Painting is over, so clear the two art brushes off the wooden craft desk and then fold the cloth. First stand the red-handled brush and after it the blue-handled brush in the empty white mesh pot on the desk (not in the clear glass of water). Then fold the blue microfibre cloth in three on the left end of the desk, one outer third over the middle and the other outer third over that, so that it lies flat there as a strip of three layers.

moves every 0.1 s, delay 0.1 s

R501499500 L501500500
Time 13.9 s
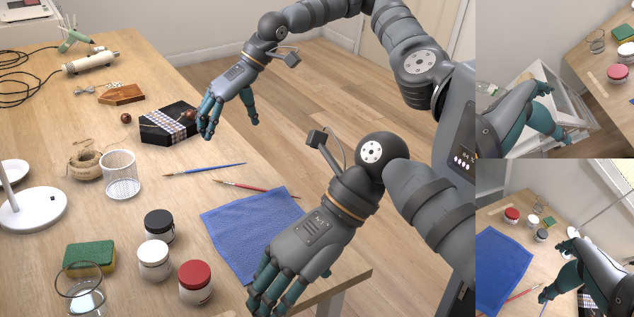C536 R497625453500600500412500453096t515488623i521606624m504606625r487607622l472604602e576569497 L518625349500600500588500547096t515512623i521394624m504394625r487393622l472396602e578588305

Rm500498500
Ri498500500m500481499r500489501l500498501 L502499499
R502500499i496500500m500456485r500458494l502476507 L502499499
Ri495500500m502446462r502437467l506446496
Rm502461457r503451448l507440468
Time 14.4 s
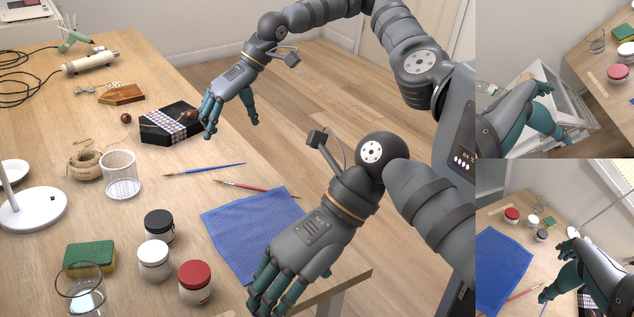C536 R497625453500600500412500453080t515488623i517606624m504560608r488560612l474575609e576569497 L518625348500600500588500547096t515512623i521394624m504394625r487393622l472396602e578588305

Ri498500500m502484471r502479458l505464455
Rl501490466
Rm500499494l500501485
Ri500499500m500500495r500501495
R502502501500498500500t500506501i500494501l501501497
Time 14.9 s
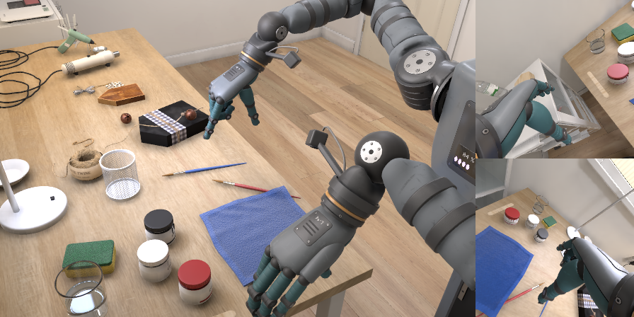C536 R497625453500600500412500453072t515488623i515605624m506544576r490539569l478539561e576569497 L518625348500600500588500547096t515512623i521394624m504394625r487393622l472396602e578588305

R504507503499494499500t500511501i500489501
R504511504498492499500t500512501i500486498l500500499
R504512504498492499500t500511499i500486492
R505512504498492499500t500511493i500487484
R504511504498492499500t500513485i500489486
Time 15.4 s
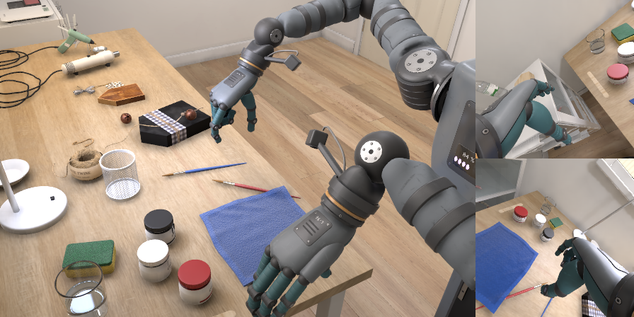C536 R498631455503600497419500442042t515506623i515582616m506544574r490540566l478539560e576572498 L518625349500600500588500547096t515512623i521394624m504394625r487393622l472396602e578588305

R504511504498492499500t500510485i501490492
R504512504498492499500t501508489i502490497
R504512504498492499500t501511495i501490499
R505511504498491499500i500495500
R505511504498491499500t501510499i500495500
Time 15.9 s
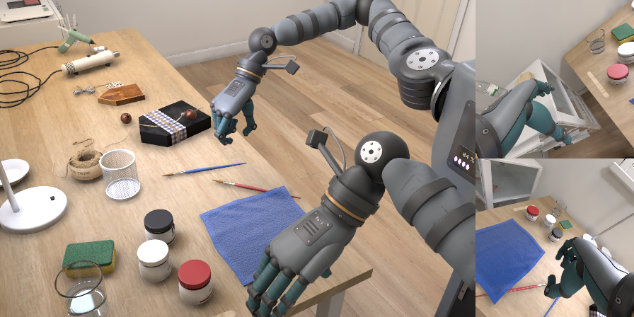C536 R500637457506600493429499429018t517523606i517567608m506544574r490540566l478539560e574576498 L518625349500600500588500547096t515512623i521394624m504394625r487393622l472396602e578588305

R504511504498492499500t501507500i501496500
R504511504498492499500t501505500
R504511504498492499500t500501499i501494498m500500499r500500499l501500499
R504511503498492499500t500497500i500499500m501500500r500500501l501500500
R503511503499492499500t500499500i500499500m500500501r500500501
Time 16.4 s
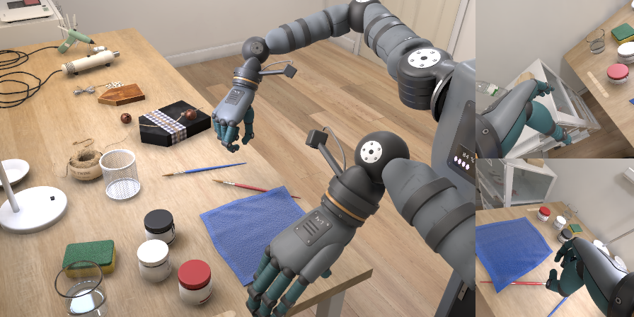C536 R502644460509599490441498419008t517529606i518561607m506544574r490540566l479539559e571579498 L518625348500600500588500547096t515512623i521394624m504394625r487393622l472396602e578588305

R503510503499492498500t501508497i501492497m500500498r500500498l500500499
R503510503498492498500t500502500i500501500m499500500r500500499l500500501
R503510502498492499500t500500501i499503501m500500501l500500501
R503509502498492499500r500500501l500500501
R503512503498493499500
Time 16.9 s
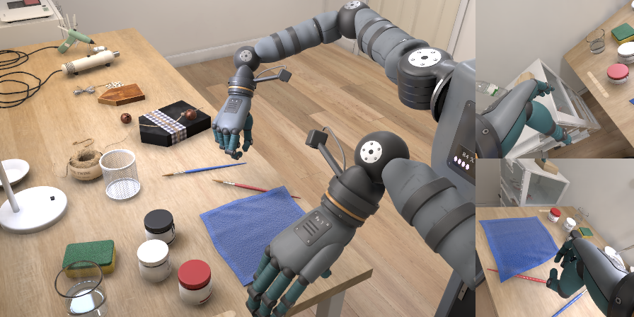C536 R503650461514598489455496411007t518531606i518562607m506543574r490540566l479539560e566582497 L518625348500600500588500547096t515512623i521394624m504394625r487393622l472396602e578588305

R504516503499495499500
R503518502500496500500
R502519501500496500500
R502519500499495499500
R501519500499495499500
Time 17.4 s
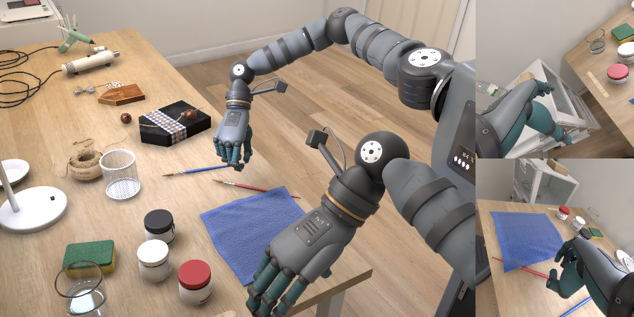C536 R504660462517598488463495407007t518531606i518563607m506543575r490540566l479539560e560585495 L518625348500600500588500547096t515512623i521394624m504394625r487393622l472396602e578588305

R501514500500496499500
R502506499
hold
hold
hold
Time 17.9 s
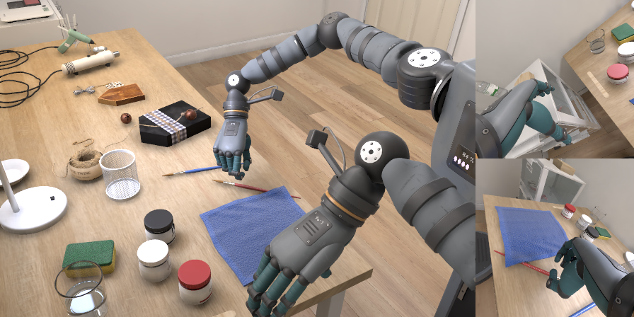C536 R504664462518598489467495406007t518531606i518563607m506543575r490540566l479539560e557586494 L518625348500600500588500547096t515512623i521394624m504394625r487393622l472396602e578588305

hold
hold
R502498499
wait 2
R501501500
R500508500500499500500
R500516501
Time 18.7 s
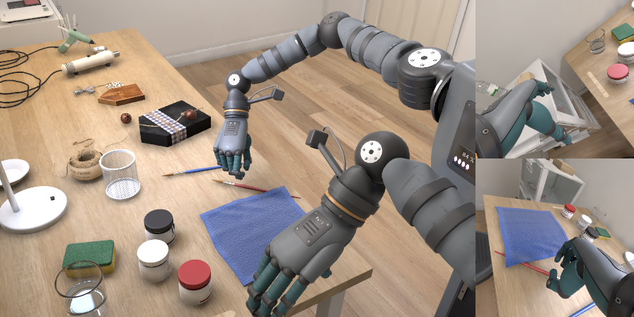C536 R504665462518598489467495406007t518531606i518563607m506543575r490540566l479539560e556587493 L518625348500600500588500547096t515512623i521394624m504394625r487393622l472396602e578588305

R500519502500499500500
R501518501
R501513500500499501500
R501510500
R501508499500500500500
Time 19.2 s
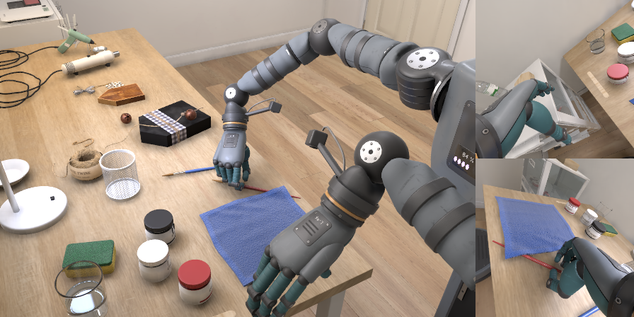C536 R503674463518598489469495405007t518531606i518563607m506543575r490540566l479539560e551590490 L518625349500600500588500547096t515512623i521394624m504394625r487393622l472396602e578588305

R502508500
R502505500
hold
hold
Rt499501501i500498500
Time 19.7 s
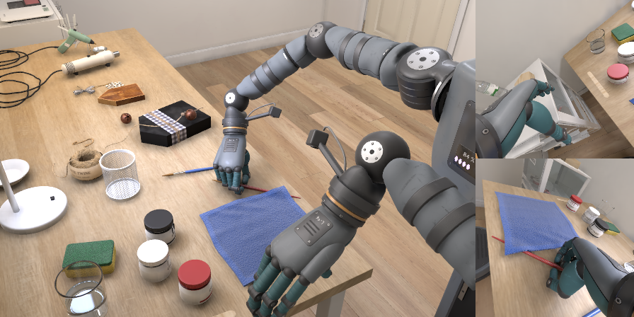C536 R503676463518598489468495405006t518532605i518563607m506543575r490540566l479539560e550590490 L518625348500600500588500547096t515512623i521394624m504394625r487393622l472396602e578588305

Rt500504501i501495500
hold
Ri501495500
Ri500495500
Rt499501501i500495500
Rt499498501i500499500m500500499l500500499
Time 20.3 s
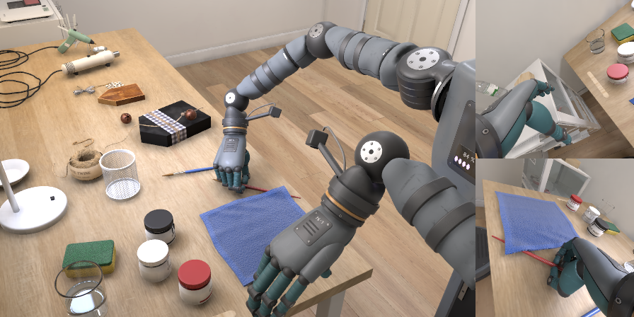C536 R503676463518598489468495405000t518535605i519556608m506543575r490540566l479539560e550590490 L518625349500600500589500547096t515512623i521394624m504394625r487393622l472396602e578588305

Rt500501499i501498498m500500497r500501498l500500498
R501501499r500500497l501500497
R501498499t500503500i500497499m500500497r500500497
R500495500m500500497r500500497l501501497
R497493501500500501500m500500497r500500497
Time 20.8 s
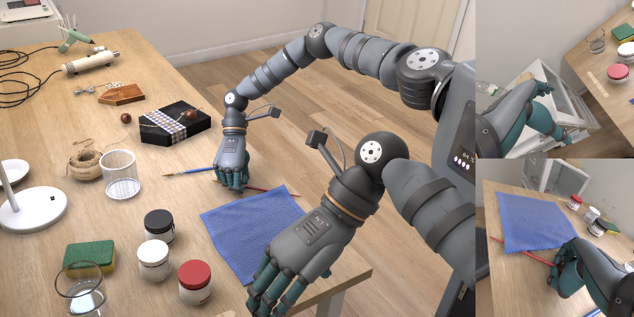C536 R503676463518598489469495405000t518536605i519555608m506544571r490540563l479539557e550590490 L518625349500600500588500547096t515512623i521394624m504394625r487393622l472396602e578588305

R494491502i500498499m500500497l500500498
R487491504501500503500r500501498l500501499
R480491506502500505500
R477491507502500505500r500501500
R477491507501500505500
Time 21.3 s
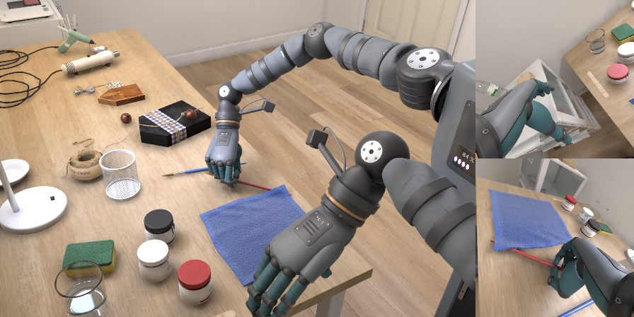C536 R495672466513599491469495405000t518536606i519555608m507544567r490541560l479541554e547591488 L518625349500600500588500547096t515512623i521394624m504394625r487393622l472396602e578588305

R477491507501500505500
R477490507502500506500
R479484506503501507500
R482476505503502508500
R482468504504503510500
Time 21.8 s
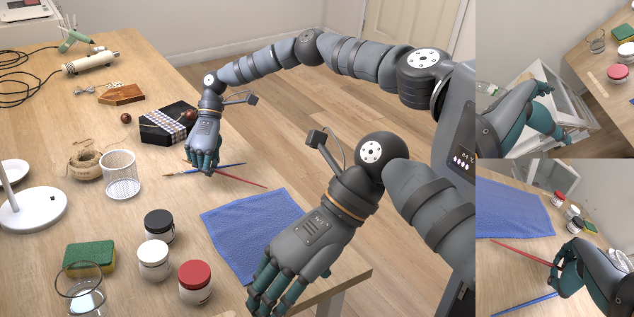C536 R482665470502600494469495405000t518536606i519555608m507544567r490541560l479541554e544591486 L518625348500600500588500547096t515512623i521394624m504394625r487393622l472396602e578588305

R479464502506503512500
R472463500507504514500
R466464498508505515500
R463464497508505515500
R463464497508505515500
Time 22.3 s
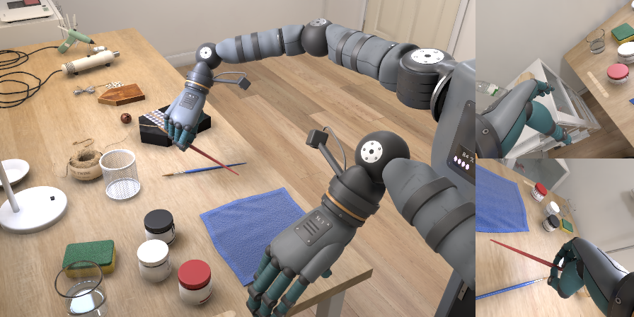C536 R465646471477597507462498407000t518536606i519555608m507544567r490541560l479541554e546588487 L518625348500600500588500547096t515512623i521394624m504394625r487393622l472396602e578588305

R463465498508505516500
R463465498508505516500
R463465497508505516500e484493486 Le498500501
R463465497508505516500e482492483
R464466498509505515500t500503499e481491481
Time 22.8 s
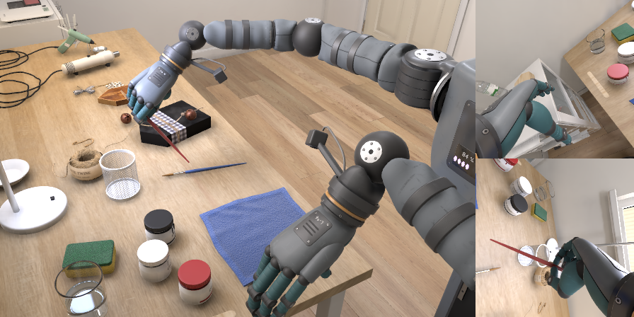C536 R442626470451584524454499411000t518536606i519555608m507544567r490541560l479541554e538585481 L518625348500600500588500547096t515512623i521394624m504394625r487393622l472396602e578588305

R464467498509505515500i500497499e479492478
R465472497507504515500t500504499m500500499r500500499l500500499e480496476
R468481498507504513500i501496498m500501498r499501498
R476492499505503508500t501504498l500500498
R484500499503501505500r500501498
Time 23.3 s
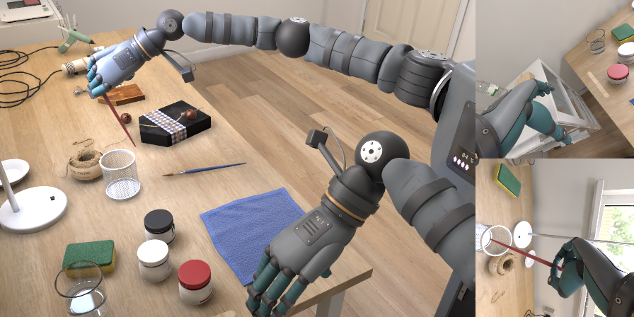C536 R421611470435565540447499415000t518536606i519555608m507544566r490542559l478541553e528582468 L518625348500600500588500547096t515512623i521394624m504394625r487393622l472396602e578588305

R488503500502501504500m500500499
R491503499502501503500t500502499i500497499m500499500r500500501l500500501
R497502497m500499501e486500465
R502501498m500500502r500499502l501500502
hold
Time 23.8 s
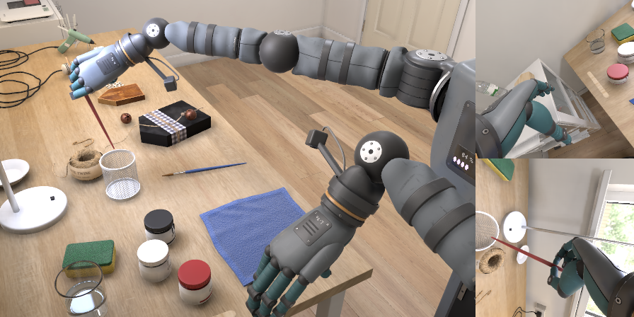C536 R414613470433561542446499416000t518536606i519555609m507544566r490542559l478541553e521583454 L518625348500600500588500547096t515512623i521394624m504394625r487393622l472396602e578588305

hold
hold
hold
R506508498499501500500e506507517
R508517497
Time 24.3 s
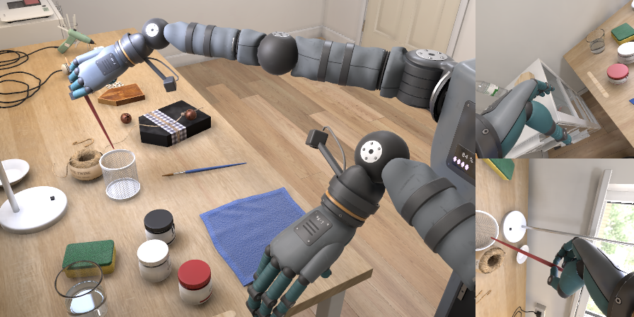C536 R414613470433561542446498416000t518536606i519555609m507544567r490541560l479541554e522584457 L518625348500600500589500547096t515512623i521394624m504394625r487393622l472396602e578588305

R510521497498501500500
R509524496
R509528495
R509530495
R509529496
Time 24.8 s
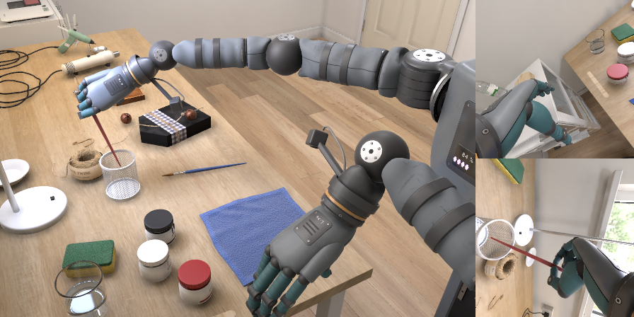C536 R417628469433562542445497417000t518536606i519555609m507544567r490541560l479541554e527591467 L518625348500600500589500547096t515512623i521394624m504394625r487393622l472396602e578588305

R508526496
R507522496
R506516497
R505510497i500498499m500500501
R504504497t500501500i500499500
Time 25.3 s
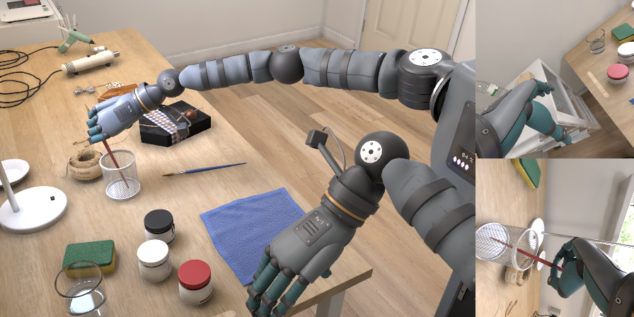C536 R419641468433562542445497417000t518536606i519555609m507544567r490541560l479541554e528596468 L518625348500600500588500547096t515512623i521394624m504394625r487393622l472396602e578588305

Rt500499500i500501500m500500499
Rt500498500i500501500m500500499
Rt500498500i500502499
Rt500497500i500503500
Rt500495500i499507499m500500501r500500501l500500501
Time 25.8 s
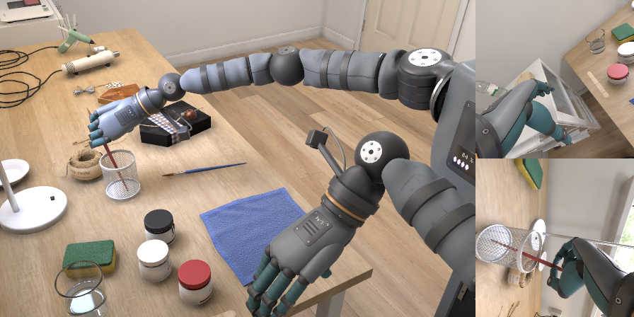C536 R420642467433562542445497417002t518534606i518557609m507544567r490541560l479541554e528596468 L518625348500600500588500547096t515512623i521394624m504394625r487393622l472396602e578588305

Rt500497500m500500504r500499503l500500502
Rm500500505r500498503
Ri500501500m500500505r500499503l500500502
Rr500500502
Rr500500502l500500502
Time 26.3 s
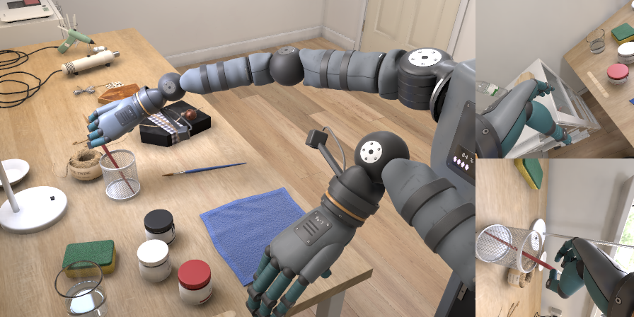C536 R420642467433562542445497417009t518530606i518564608m507544572r490540564l478541557e528596468 L518625348500600500588500547096t515512623i521394624m504394625r487393622l472396602e578588305

Rm499500501r500500502
Rl500499501
Rm500500501l501498501
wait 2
R504498499
hold
R504498499
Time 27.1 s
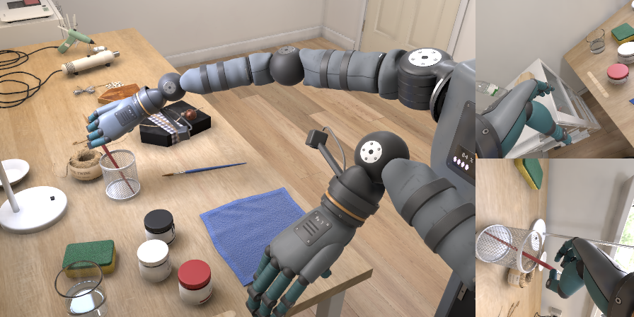C536 R420642467433562542445497417009t518530606i518564608m506544574r490540566l479539559e529596468 L518625348500600500588500547096t515512623i521394624m504394625r487393622l472396602e578588305

hold
hold
hold
R509487494
R517477489
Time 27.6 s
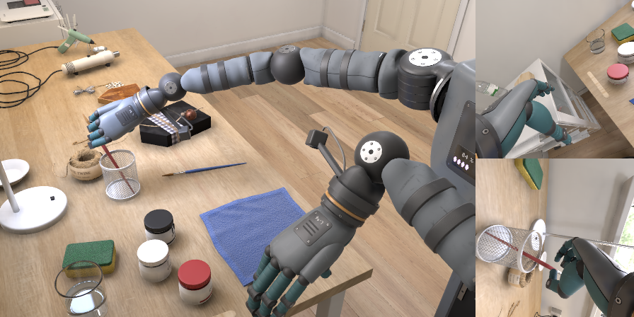C536 R421640466433562542445497417009t518530606i518564608m506544574r490540566l479539559e530594471 L518625348500600500588500547096t515512623i521394624m504394625r487393622l472396602e578588305

R522478490500502500500e513475520
R523484492499504499500e512481516 Le498499501
R520492495497508498500e509492511
R515499499496513498500e504501506
R512501501495516498500e501503502
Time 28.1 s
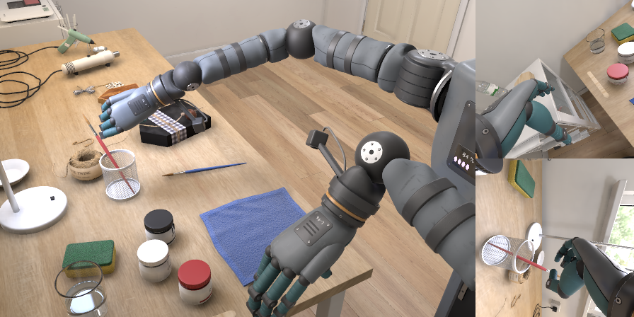C536 R431633464440565547435496424009t518530606i518564608m506544574r490540566l479539559e537586479 L518625348500600500588500547096t515512623i521394624m504394625r487393622l472396602e578588305

R513503502494519498500
R516506504494522498500
R517507505494523498500
R517507505493522497500
R517508505493522497500
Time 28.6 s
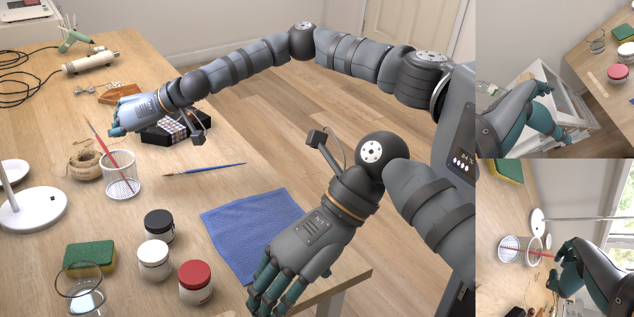C536 R440637467465573558411492456009t518530606i518564608m506544574r490540566l479539559e537587479 L518625348500600500588500547096t515512623i521394624m504394625r487393622l472396602e578588305

R516508505494522497500
R516508505494522497500
R517508506493522497500
R517508507493522497500
R517509506494522498500
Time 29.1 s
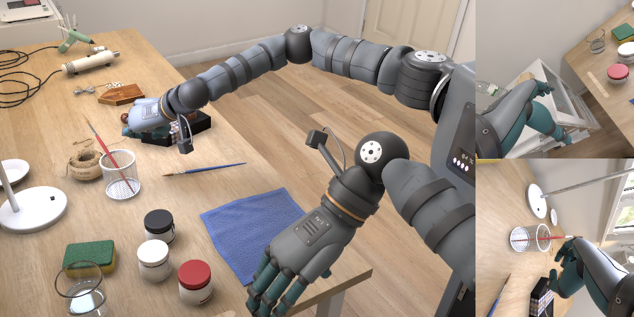C536 R449642470495582557400495498009t518530606i518564608m506544574r490540566l479539559e534588476 L518625348500600500588500547096t515512623i521394624m504394625r487393622l472396602e578588305

R519509507494522501500
R520509508494522503500
R520509508494522503500
R520509507494522503500
R520509507494522504500
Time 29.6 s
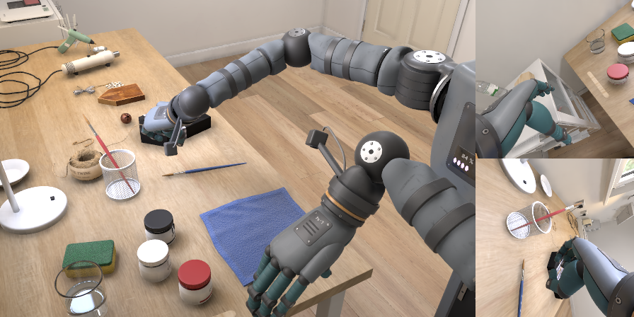C536 R461649474514589543411493544009t518530606i518564608m506544574r490540566l479539559e534590476 L518625349500600500588500547096t515512623i521394624m504394625r487393622l472396602e578588305

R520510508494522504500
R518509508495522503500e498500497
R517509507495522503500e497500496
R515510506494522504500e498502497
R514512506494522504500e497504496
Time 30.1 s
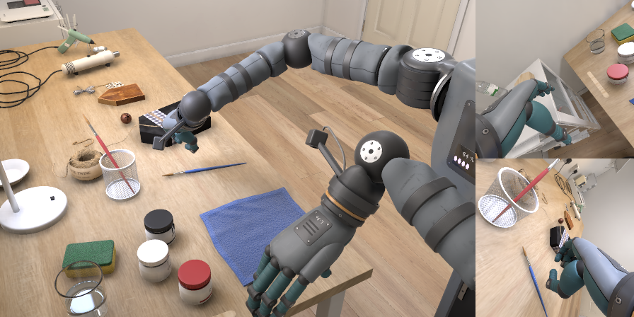C536 R470654478522594527434494575009t518530606i518564608m506544574r490540566l479539559e534590476 L518625348500600500588500547096t515512623i521394624m504394625r487393622l472396602e578588305

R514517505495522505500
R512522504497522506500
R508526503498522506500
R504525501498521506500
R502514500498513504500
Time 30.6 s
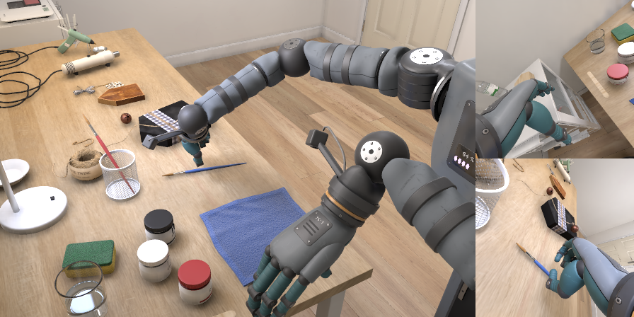C536 R474667479520597511472495596009t518530606i518564608m506544574r490540566l479539559e531595472 L518625348500600500588500547096t515512623i521394624m504394625r487393622l472396602e578588305

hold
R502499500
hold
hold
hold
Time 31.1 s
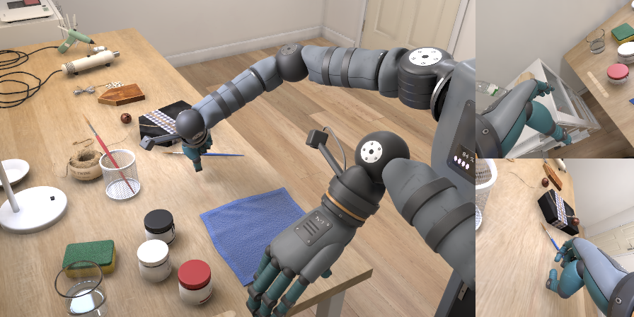C536 R474668479519598510476495597009t518530606i518564608m506544574r490540566l479539559e531596472 L518625348500600500588500547096t515512623i521394624m504394625r487393622l472396602e578588305

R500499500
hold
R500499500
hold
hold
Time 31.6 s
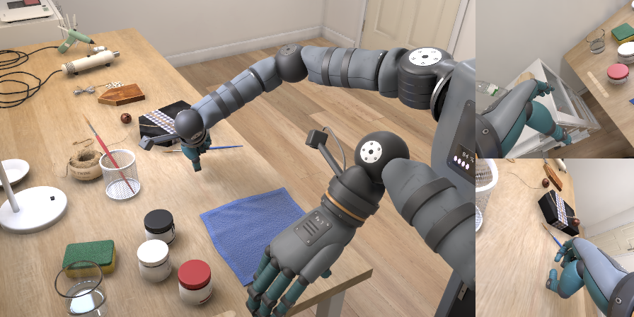C536 R474668480519598510475495597009t518530606i518564608m506544574r490540566l479539559e531596471 L518625348500600500588500547096t515512623i521394624m504394625r487393622l472396602e578588305

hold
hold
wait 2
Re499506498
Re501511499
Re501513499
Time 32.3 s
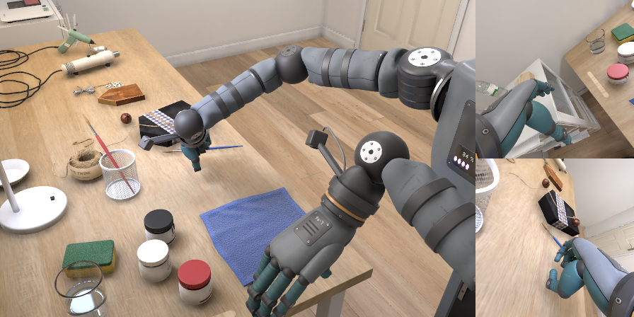C536 R474668479519598510475495597009t518530606i518564608m506544574r490540566l479539559e531598472 L518625348500600500588500547096t515512623i521394624m504394625r487393622l472396602e578588305

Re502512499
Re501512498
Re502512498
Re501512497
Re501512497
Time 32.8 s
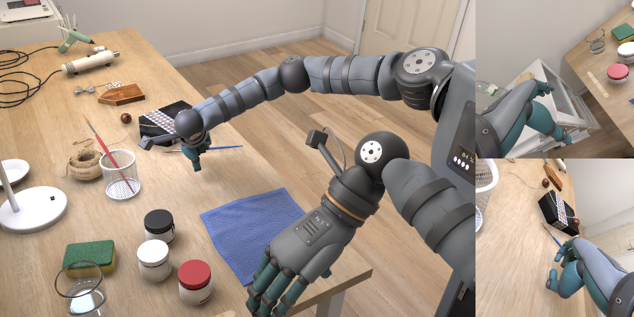C536 R474668480519598510475495597009t518530606i518564608m506544574r490540566l479539559e533604472 L518625348500600500588500547096t515512623i521394624m504394625r487393622l472396602e578588305

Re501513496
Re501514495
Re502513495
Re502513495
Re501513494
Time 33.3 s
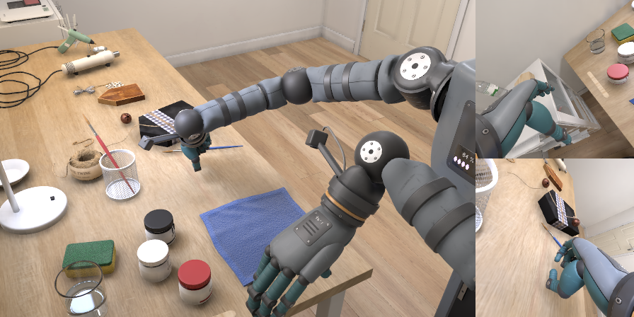C536 R474668480519598510475495597009t518530606i518564608m506544574r490540566l479539559e535610471 L518625348500600500588500547096t515512623i521394624m504394625r487393622l472396602e578588305

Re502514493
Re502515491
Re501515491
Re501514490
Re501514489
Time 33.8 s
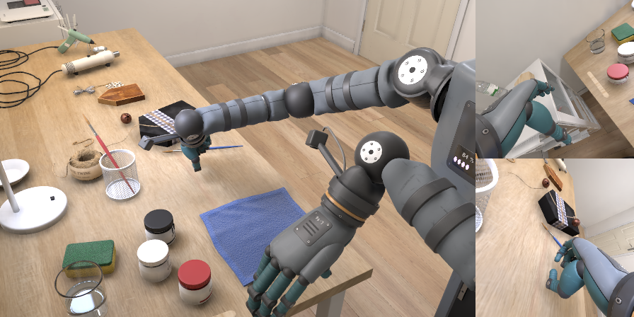C536 R474668480519598510475495597009t518530606i518564608m506544574r490540566l479539559e537618468 L518625348500600500588500547096t515512623i521394624m504394625r487393622l472396602e578588305

Re501514488
Re500513487
R501499506501501500500e499508489
R499500524501504500500e495498495
R496500538500506500500
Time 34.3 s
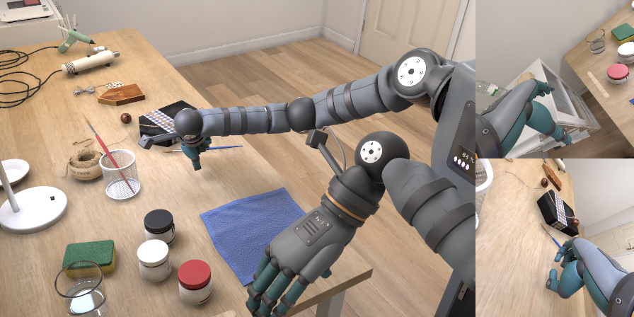C536 R473669484520598510478495597009t518530606i518564608m506544574r490540566l479539559e537623463 L518625348500600500588500547096t515512623i521394624m504394625r487393622l472396602e578588305

R496499544500507500500
R496501540500506501500
R497505532501505501500
R499509522501504501500
R500509509
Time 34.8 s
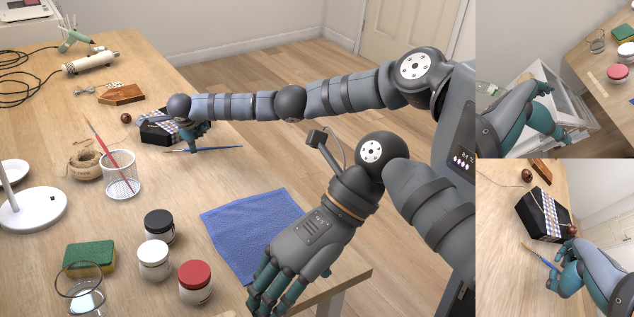C536 R471672504521598507489496599009t518530606i518564608m506544574r490540566l479539559e529612459 L518625349500600500588500547096t515512623i521394624m504394625r487393622l472396602e578588305

R502508501
R504507498
R504505498500499500500
R504502499
hold
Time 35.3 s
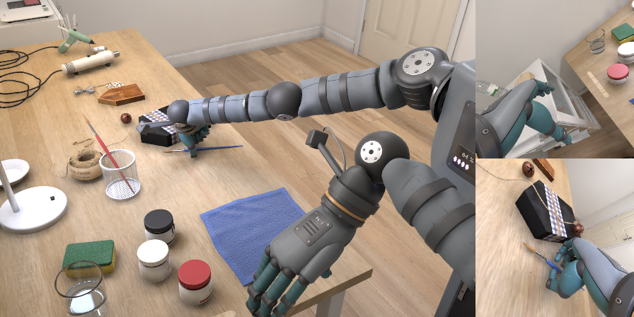C536 R470676504521598507488495599009t518530606i518564608m506544574r490540566l479539559e526610456 L518625348500600500588500547096t515512623i521394624m504394625r487393622l472396602e578588305

hold
Rt500501501i500499500
Rt500504501i501495500
Rt500505500
Ri501495500
Ri500495500
Ri500495500
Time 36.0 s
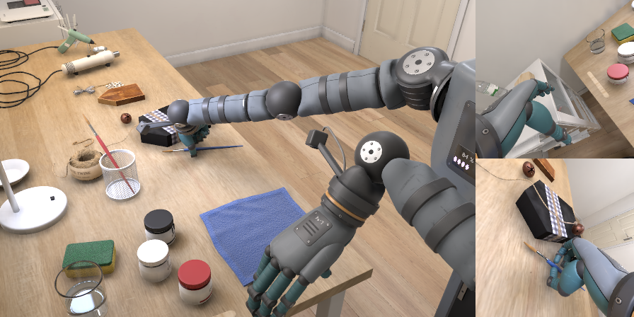C536 R470676504521598507488495599001t518535606i519558608m506544574r490540566l479539559e526610456 L518625348500600500588500547096t515512623i521394624m504394625r487393622l472396602e578588305

Rt500502500i500497500
Rt500500499i500499499
Rt500502498i501497498m500500497r500500497l500501498
R503497498l500500497
R502493499t500504499i500496498m500500497r500500497
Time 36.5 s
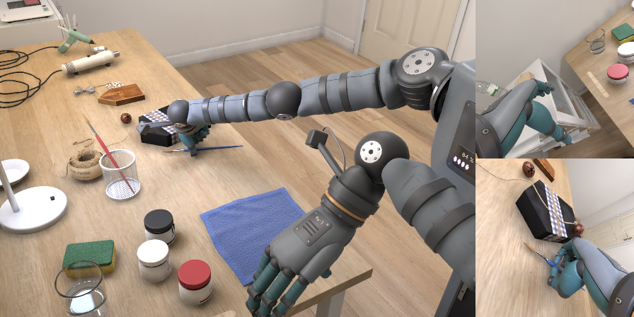C536 R470676504521598507488495599000t518535606i519555608m507544572r490540564l479539557e526610456 L518625349500600500588500547096t515512623i521394624m504394625r487393622l472396602e578588305

R502489500500500501500i500496498m500500497r500500497l500500498
R503487500500500502500t500503499m500500497r500500497l501501498
R504485500500498504500t500502499i500497499m500500497l501501498
R505481499499496506500r500501499l500501499
R505479499499495507500
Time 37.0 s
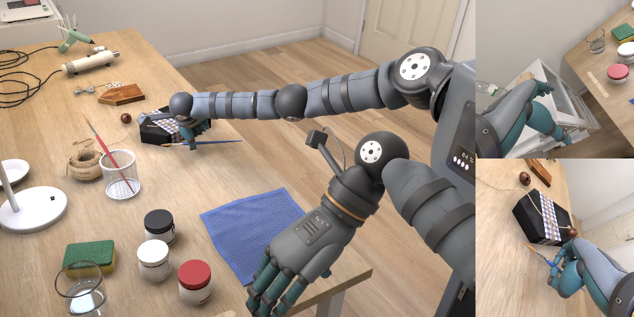C536 R470669505515599507486495599000t518535606i519555608m507544567r491540560l479540554e535616466 L518625349500600500588500547096t515512623i521394624m504394625r487393622l472396602e578588305

R503478499499494508500r499502500
R503473499499493511500m500500501
R504465499498491514500
R503461498498489515500
R501462495498489515500
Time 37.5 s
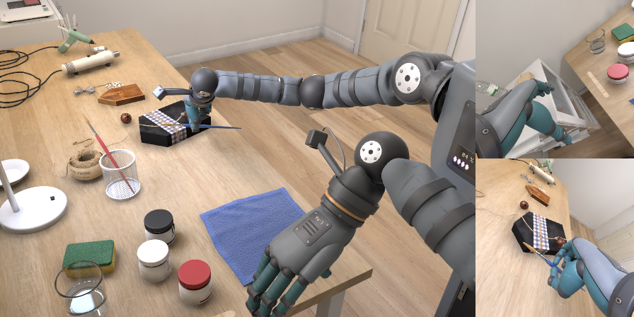C536 R471652504492599505472492596000t518535606i519555608m507544568r490542560l479540554e549616481 L518625349500600500589500547096t515512623i521394624m504394625r487393622l472396602e578588305

R498466491497489515500
R495469486496489514500
R491472479494489514500
R487476474493489514500
R484479470492488513500
